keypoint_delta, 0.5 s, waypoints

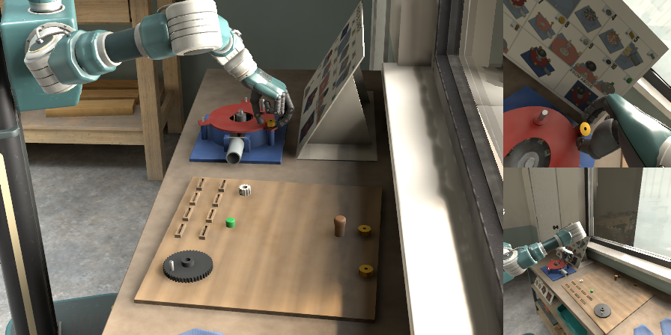R 24 829 1779, -1 100 1, 100 1 -6, 33, tips 15 23 125, 24 71 126, 7 71 126, -10 40 66, -22 40 59. Base. Camera 906, -1 47 88, 100 3 0

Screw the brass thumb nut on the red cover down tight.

R500500498511501459488500545t500500500i500500500r500500500l500500500 B500500500
